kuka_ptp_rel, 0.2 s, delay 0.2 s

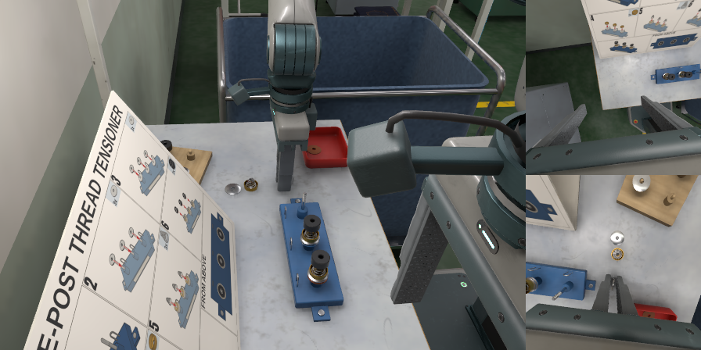R joints 99 23 -111 110 -88 70 -95, 541 -67 13, 0 0 -100, -2 -100 0, 14. L joints -26 127 30 111 120 -77 36, 505 404 245, 0 0 -100, 0 -100 0, 128. Torso joints 669. Base. Camera 656 531 555, -9 -75 -66, -99 10 2

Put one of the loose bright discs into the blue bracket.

R: PTP_REL {A1 0.50, A2 0.29, A3 0.33, A4 0.11, A5 0.59, A6 0.41, A7 -0.33}
